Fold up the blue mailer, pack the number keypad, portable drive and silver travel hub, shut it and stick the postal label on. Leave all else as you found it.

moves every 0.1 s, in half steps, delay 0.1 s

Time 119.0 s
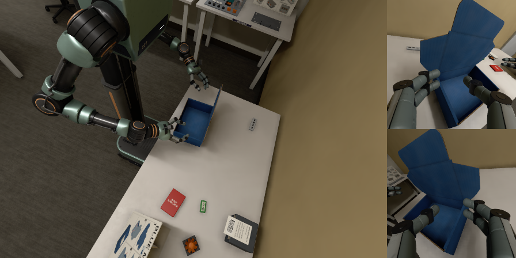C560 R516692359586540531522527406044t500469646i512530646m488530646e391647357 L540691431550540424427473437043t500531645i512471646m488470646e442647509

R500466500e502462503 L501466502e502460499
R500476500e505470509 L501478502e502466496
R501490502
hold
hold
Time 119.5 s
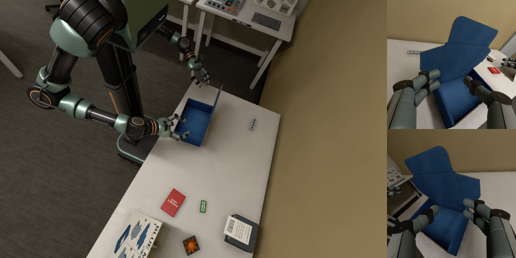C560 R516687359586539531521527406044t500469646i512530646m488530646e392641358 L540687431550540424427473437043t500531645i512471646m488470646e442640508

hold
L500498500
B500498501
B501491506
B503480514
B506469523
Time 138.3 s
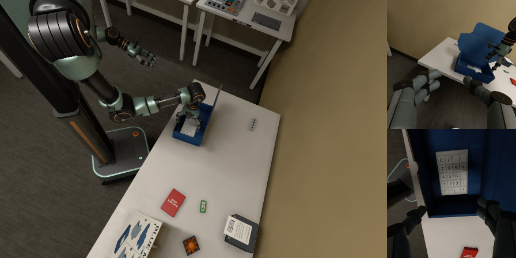C560 R519711371495599491594501465096t500443646i512557647m488556647e446658349 L467686461588540475486473405043t500531645i512471646m488470646e342640455

R463504395500508502500
R465504392500508502500
R469504393500508502500
R470504389500508500500
R474504391500506500500
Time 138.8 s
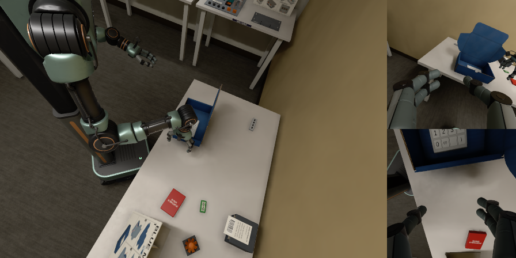C560 R510712342493599491591502459096t500443646i512556647m488556647e439650315 L467686461588540475486473405043t500531645i512471646m488470646e342640455

R476504390500508500500
R481504386500508500500
R485504387500508500500
R489504386498508500500
R495504387498508498500
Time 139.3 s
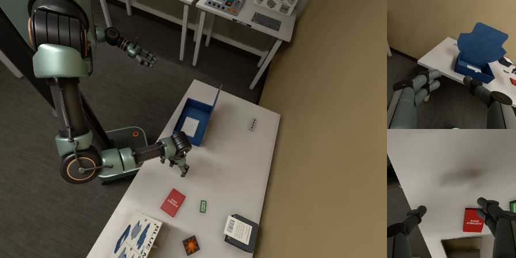C560 R505714311493599492588502452096t500443646i512556647m488556647e439627288 L467686461588540475486473405043t500531645i512471646m488470646e342640455

R500504390498508498500
R509504388498508498500
R516510395498508498500
R512544435498506498500
R504574478
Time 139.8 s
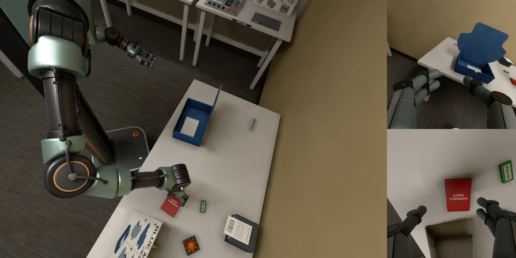C560 R507717282494599491584500446096t500443646i512556647m488556647e443619283 L467686460588540475486473405043t500531645i512471646m488470646e342640455

R498558502
R499518508
hold
hold
hold
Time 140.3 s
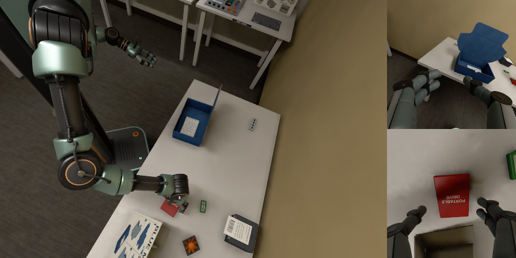C560 R507726281494599491584500445096t500443646i512556647m488556647e442627288 L467686461588540475486473405043t500531645i512471646m488470646e342640455

hold
hold
R499498506
hold
hold
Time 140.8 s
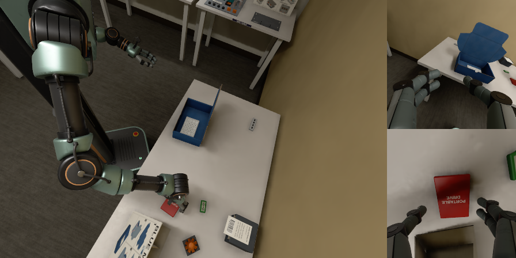C560 R507726282494599491584500445096t500443646i512556647m488556647e442628288 L467686461588540475486473405043t500531645i512471646m488470646e342640455

hold
R502516500
R506534501500498500500
R507542503
R507538503
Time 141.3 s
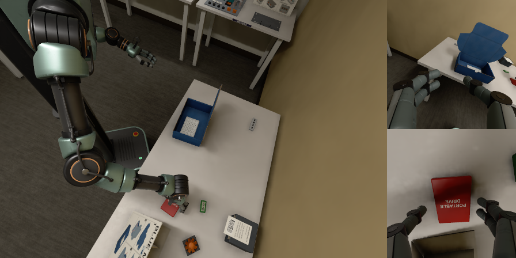C560 R508731282494599491584500446096t500443646i512556647m488556647e443631292 L467686460588540475486473405043t500531645i512471646m488470646e342640455

R504522503
R500506502
hold
Rt500503500i500496500m500496500
Rt500504500i500495500
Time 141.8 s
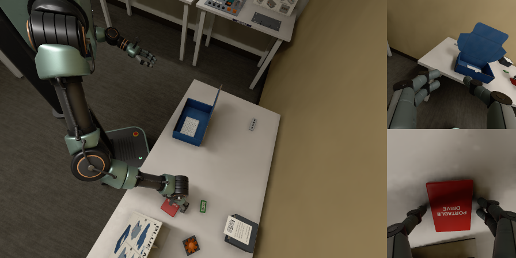C560 R509735282495599491584499446095t500444646i512556647m488555647e445635296 L467686461588540475486473405043t500531645i512471646m488470646e342640455

Rm500495500
Ri500494500m500495500
Rt500503500i500494501m500495500
Rt500503500i500493501m500495500
Rt500498500m500495500
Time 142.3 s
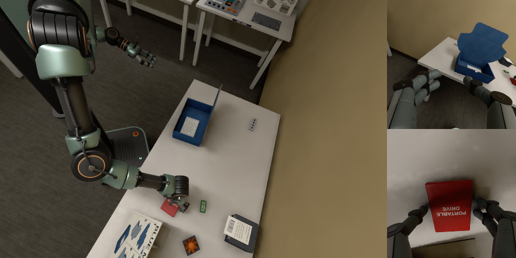C560 R509735282495599491584499446087t500447646i512554646m488547647e445636296 L467686461588540475486473405043t500531645i512471646m488470646e342640455

Rm500495500
Rm500495500
Rm500495500
Rm500495500
Rm500495500
Ri500499501m500495500
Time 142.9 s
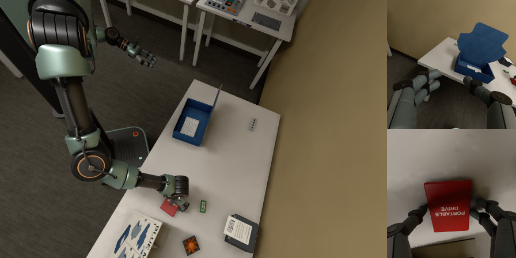C560 R509735282496599491584499446086t500444646i512554646m488541647e445635296 L467686461588540475486473405043t500531645i512471646m488470646e342640455

Rm500495500
Rm500495500
Ri500499500m500495500
Ri500499500m500495500
Rt500507500i500498500m500498499
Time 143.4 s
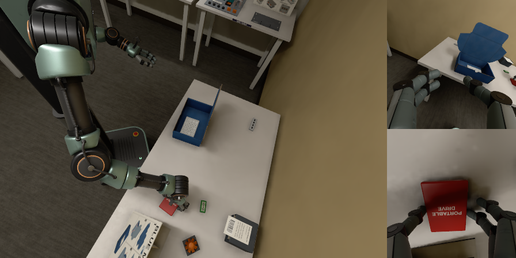C560 R509735282496599491584499446084t500444646i512555646m488535647e445635296 L467686461588540475486473405043t500531645i512471646m488470646e342640455

Rt500514500i500492501m500494499
Rt500520499i500487501m500489498
R498498502t500520499i500484501m500485497
R496480501i500484500m500481496
R496456501t500517499i500489500m500476495
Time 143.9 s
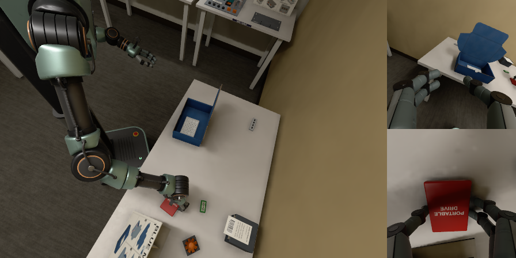C560 R509734282495599491584499446072t500451645i512543647m488539647e444635295 L467686461588540475486473405043t500531645i512471646m488470646e342640455

R498424500i500494500m500477496
R497408507t500517499m500476495
R488420544502496500500
R482444586502492500500
R486456607500492502500
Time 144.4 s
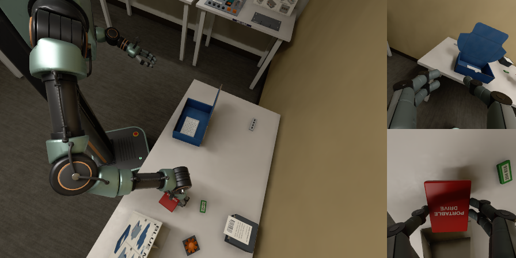C560 R507716291495599491586499449071t500451645i512540647m488538647e442618282 L467686460588540475486473405043t500531645i512471646m488470646e342640455

R498462608500492502500
R508464609500492500500
R514468610500492500500
R518476609502492500500
R522482610502492500500
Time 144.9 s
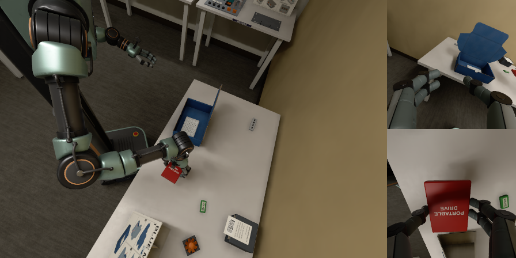C560 R509708317496599490589500455071t500451645i512540647m488538647e440629289 L467686460588540475486473405043t500531645i512471646m488470646e342640455

R526488609500494500500
R530492613500494500500
R530498611500494500500
R529502607500492500500
R531502607500492500500
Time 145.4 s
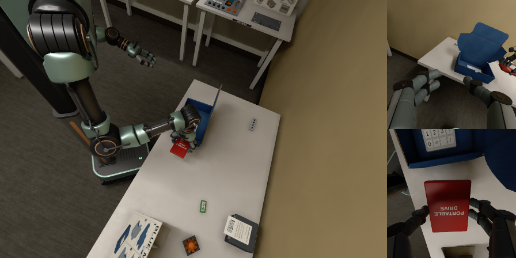C560 R517706349496599491592500461071t500451645i512540647m488538647e445655328 L467686461588540476486473405043t500531645i512471646m488470646e342640455

R531502607498494500500
R530502609500494500500
R529502607500492500500
R529502607500492498500
R526502600500494498500
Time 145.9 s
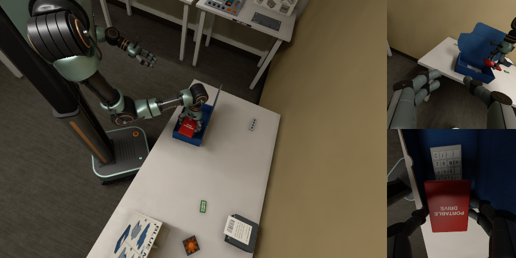C560 R525707376496599490594501467071t500451645i512540647m488538647e451657354 L467686461588540476486473405043t500531645i512471646m488470646e342640455

R513500561500496498500
R503498519
hold
hold
hold
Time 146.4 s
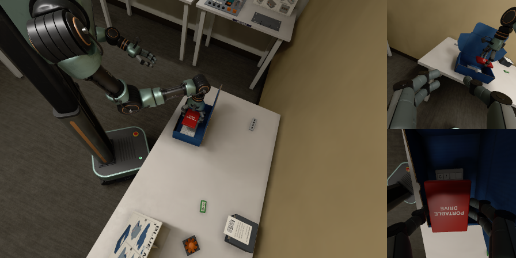C560 R528708387497599490595500469071t500451645i512540647m488538647e455654367 L467686461588540475486473405043t500531645i512471646m488470646e342640455

hold
hold
R498498498
hold
hold
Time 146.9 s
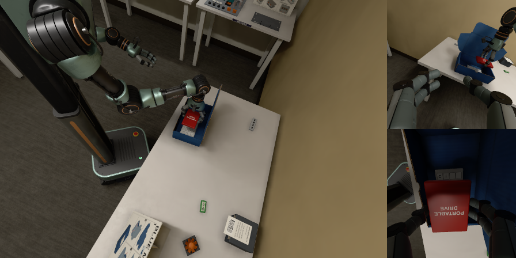C560 R528708387497599490595500469071t500451645i512540647m488538647e455654367 L467686461588540475486473405043t500531645i512471646m488470646e342640455

hold
hold
R502540498
R507580497
R505590495
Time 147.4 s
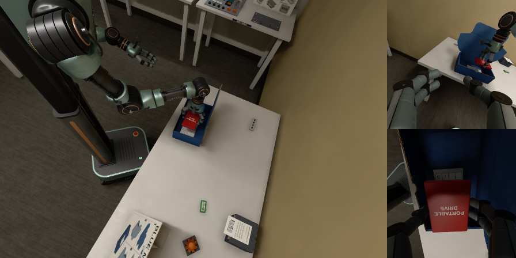C560 R529717386497599490595500469071t500451645i512540647m488538647e456654366 L467686461588540475486473405043t500531645i512471646m488470646e342640455

R505578497500500500500
R500558500
R498540500t500513499i500497499m500482497
R496520499t500504500i500499500m500494500
R498504500t500499500i500501500m500501500
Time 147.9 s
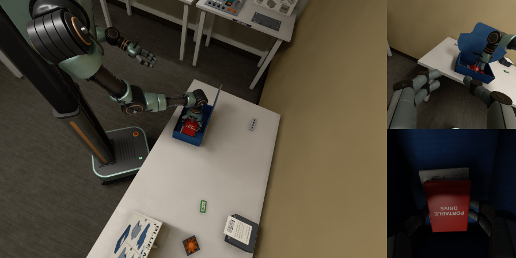C560 R530731386497599490595500469071t500451645i512540646m488538647e459653366 L467686461588540475486473405043t500531645i512471646m488470646e342640455

Rt500498500i500503500m500502500
Rt500497500i500504500m500503500
Rt500496500i500505500m500504500
Rt500493500i500510500m500513500
Rm500511500 L498498500
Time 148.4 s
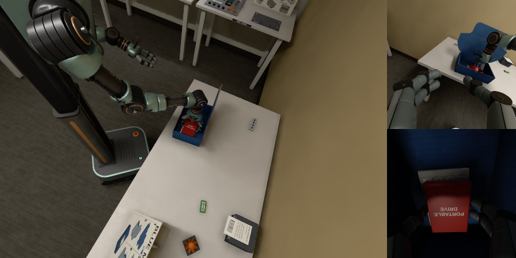C560 R529732386497599490595500469083t500445645i512546647m488545647e459653366 L467686461588540475486473405043t500531645i512471646m488470646e342640455

Rt500497500
Rt500502500
R498492500t500505500 L500502502504504501500t500503500i500496500m500497500
R496456499 L504520513519528510500
R496420501 L507538530535552519500
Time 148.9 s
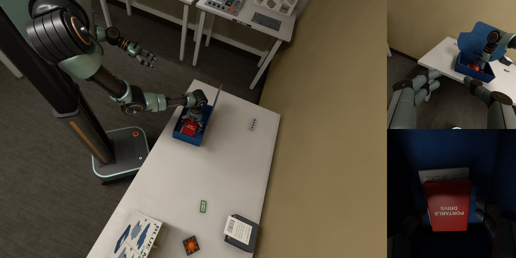C560 R529728386497599490595500469089t500446645i512552647m488552647e458654366 L467688461585544471479478405047t500533645i512468646m488469646e343641461

R493400503 L507548562543560522500
R487402504502498500500t500504500i500496500m500497500 L503550590542556524500
R458426496514490499500t500511500i500488500m500489500 L500542600537544521500
R425450488529482497500t500511500i500488500 L498532599529534518500
R402460480536472494500t500509500i500488500m500489500 L494528599525530517500
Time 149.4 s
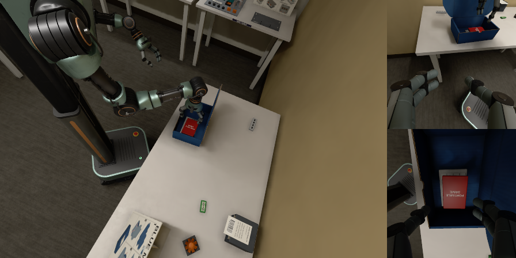C560 R521707386499600500597501476072t500455645i512543647m488544647e446658361 L468701484556571457439500421049t500534645i512467646m488468646e358643497

R394464478540466493500t500505500i500488500m500488500 L493526602525526517500
R392476482542462492500t500504500i500490500m500488500 L494526607521520516500
R389490483544458492500t500508500i500495500m500495500 L495526611519518516500
R387498485548454495500t500505500i500496500m500495500 L494526611518516514500
R385500485551452497500t500505500i500498500 L489526612518516514500
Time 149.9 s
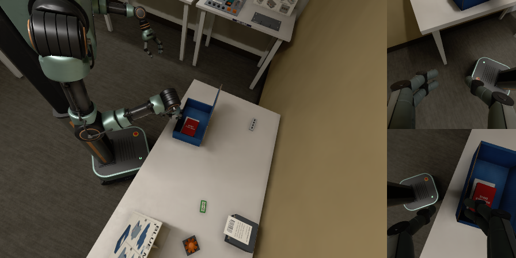C560 R492701383499592538599496512051t500464645i512532647m488532647e420655328 L466709514536586463424504435049t500534645i512467646m488468646e371640512

R421500487537468499500t500501500i500499500m500499500 L486524607515512515500
R467500492518486499500t500505499i500497499m500496499 L486524609514510515500
R494500499t500502500i500499500m500499500 L483528611512510514500
R500502502500500502500t500503500i500498500m500498500 L481528610512508514500
Ri500501500m500501500 L484518572508506510500
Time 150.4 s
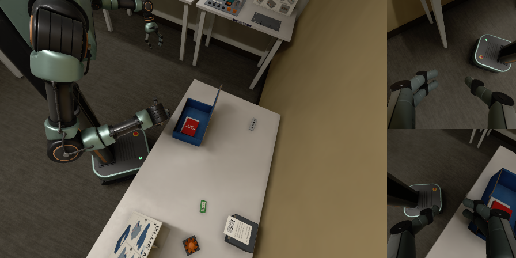C560 R482701381493585553596492526044t500468645i512529646m488529647e416648313 L462716541522592469418501443049t500534645i512467646m488468646e383639517

R498500498i500501500 L491506527
hold
hold
hold
hold
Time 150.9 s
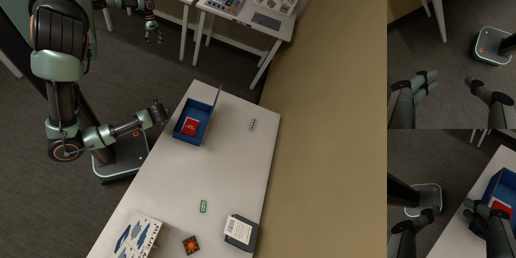C560 R482701381493585552596492526044t500469645i512530646m488530647e416648314 L460717548519594471416500445049t500534645i512467646m488468646e389639518

L502500500
R500500500 L502500500
hold
hold
B501499500
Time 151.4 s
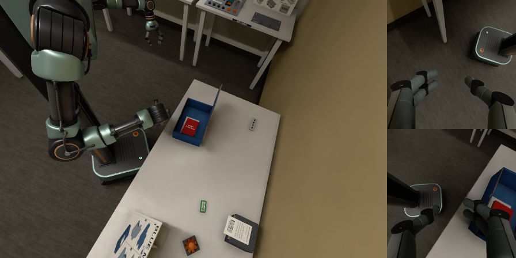C560 R482702382493585552596492526044t500469645i512530646m488530647e416649314 L461718548519594471416500445049t500534645i512467646m488468646e390639518

B502499496
B506499489
B512500479
B518499470
B523498460
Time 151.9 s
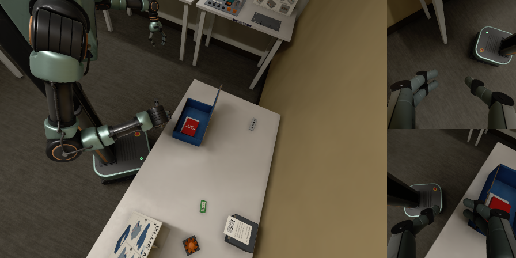C560 R484701378496585553598492520044t500469645i512530646m488530647e415649314 L473717545518594470414500450049t500534645i512467646m488468646e401639519

B527497452
L504498498 B531497446
B535497438
B539496431
B540495427
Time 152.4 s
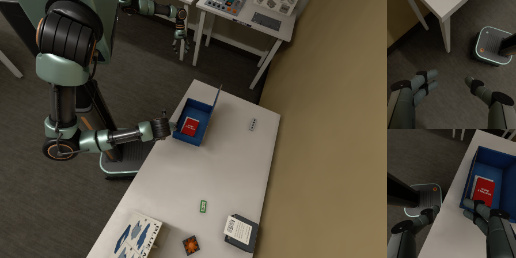C560 R495701362507585552600492499044t500469645i512530646m488530647e413649315 L520717528511594467405500470049t500534645i512467646m488468646e443639519

B543494424
B544495422
B546494418
B545494419
B545494420
